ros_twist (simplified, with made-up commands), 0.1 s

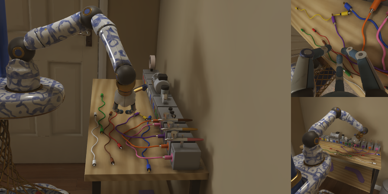R 501 -138 84, 4 59 -80, -8 -80 -60, 23, tips 0 -32 147, 12 7 147, -12 7 146. Base. Camera 405 -1501 660, 13 93 -35, 99 -11 6

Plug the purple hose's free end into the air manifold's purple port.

twist: {linear: {x: 0.026, y: 0.127, z: -0.003}, angular: {x: 0.24, y: -0.01, z: -0.60}}
gripper: {position: 0.023}
thumb: {thumb_x: 0.000, thumb_y: 0.000, thumb_z: 0.000}
index: {index_x: 0.000, index_y: 0.000, index_z: 0.000}
middle: {middle_x: 0.000, middle_y: 0.000, middle_z: 0.000}
cmd_vel: {linear: {x: 0.000, y: 0.000}, angular: {z: 0.00}}
